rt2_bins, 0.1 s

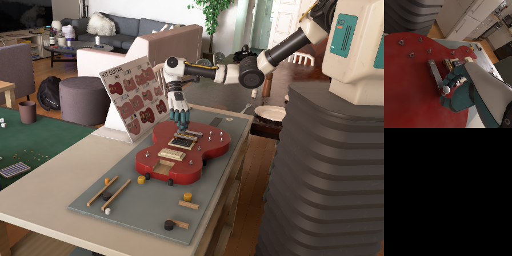R 440 -360 79, 1 1 -100, -19 98 1, 26, tips 15 26 125, 24 67 126, 6 67 125, -10 41 66, -22 40 59. Base. Camera 666 843 604, -20 -90 -40, -98 18 9

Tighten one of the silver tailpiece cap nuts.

0 128 128 128 128 128 128 185 128 128 128 128 128 128 128 128 128 128 128 128 128 128 128 128 128 128
